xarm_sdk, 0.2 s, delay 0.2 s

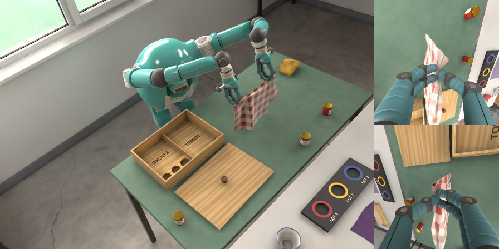R 581 102 241, 32 7 -95, -93 -20 -32, 0, tips 0 -3 141, 12 6 144, -12 6 144. L 531 334 241, 32 6 -95, 93 19 33, 0, tips 0 10 142, 12 -7 145, -12 -7 145. Base. Camera 1565 -564 1368, -64 26 -72, 49 86 -13
right.set_servo_cartesian([581.4, 102.0, 240.6, -161.1, 0.2, -77.9])
right.set_gripper_position(0)
right.move_thumb(0.0, -3.1, 140.5)
right.move_index(11.5, 6.4, 144.2)
right.move_middle(-11.5, 6.1, 144.4)
left.set_servo_cartesian([531.4, 334.1, 240.6, 161.0, 0.5, 101.5])
left.set_gripper_position(0)
left.move_thumb(0.0, 9.7, 142.3)
left.move_index(11.5, -6.5, 144.6)
left.move_middle(-11.5, -6.6, 145.1)
base.move(0.0, 0.0, 0.0)

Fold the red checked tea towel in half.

right.set_servo_cartesian([581.3, 100.9, 239.3, -161.2, 0.1, -78.0])
right.move_thumb(0.0, 12.6, 131.2)
right.move_index(11.5, -9.4, 136.5)
right.move_middle(-11.5, -9.7, 136.1)
left.set_servo_cartesian([530.7, 335.1, 239.3, 161.1, 0.4, 101.6])
left.move_thumb(0.0, -9.7, 131.8)
left.move_index(11.5, 9.7, 136.5)
left.move_middle(-11.5, 11.1, 136.4)
base.move(-0.1, 0.2, 0.0)
